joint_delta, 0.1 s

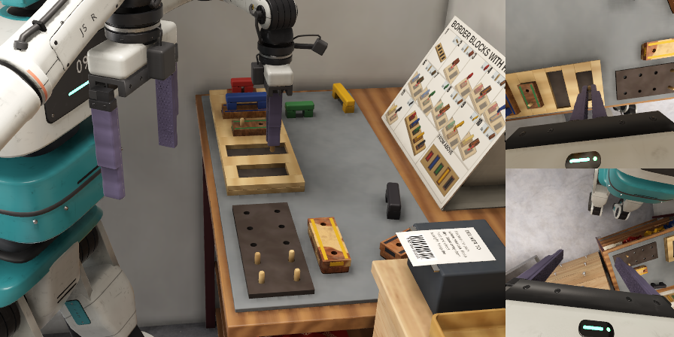R joints 110 40 -67 112 121 -115 82, 334 -164 1154, 0 0 -100, 0 100 0, 128. L joints 101 86 -99 128 -88 90 71, 329 357 936, 1 -1 -100, 48 -88 1, 9. Torso joints 358. Base. Camera 735 -833 1591, -31 81 -50, 93 36 2

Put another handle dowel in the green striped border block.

L495609516495490527388491 B500500500
